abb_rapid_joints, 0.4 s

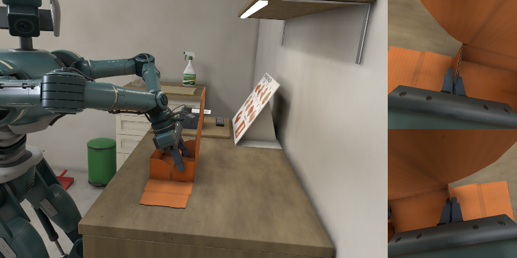R joints 101 31 -107 98 -105 68 -110, 547 -114 55, 40 1 -92, 3 -100 0, 2. L joints 99 29 -113 104 -122 64 -93, 544 98 22, 55 -1 -84, -1 -100 0, 3. Torso joints 367. Base. Camera 640 -1056 449, -6 96 -28, 100 8 5
T_ROB_R: MoveAbsJ [100.7,31.0,-107.1,97.9,-104.8,67.9,-110.2], vmax, fine, tool0;
T_ROB_R: g_MoveTo 2.1;
T_ROB_L: MoveAbsJ [98.6,29.0,-113.0,103.6,-122.2,63.5,-93.4], vmax, fine, tool0;
T_ROB_L: g_MoveTo 2.7;
Set_torso [366.8];
Set_base [0.0,0.0,0.0];

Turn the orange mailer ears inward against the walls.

T_ROB_R: MoveAbsJ [104.5,35.7,-104.6,103.5,-101.5,70.1,-110.7], vmax, fine, tool0;
T_ROB_R: g_MoveTo 0.2;
T_ROB_L: MoveAbsJ [98.8,29.2,-112.9,104.1,-122.3,63.8,-93.2], vmax, fine, tool0;
T_ROB_L: g_MoveTo 0.0;
Set_base [0.0,0.1,0.0];
